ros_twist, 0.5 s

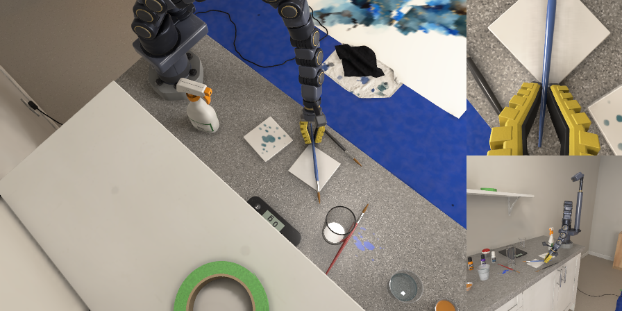R 446 105 31, 41 -39 -82, -69 -72 0, 0. Camera 703 -276 1046, -35 18 -92, 71 70 -13

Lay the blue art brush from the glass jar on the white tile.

twist: {linear: {x: 0.005, y: -0.011, z: -0.016}, angular: {x: 0.02, y: 0.01, z: 0.00}}
gripper: {position: 0.000}
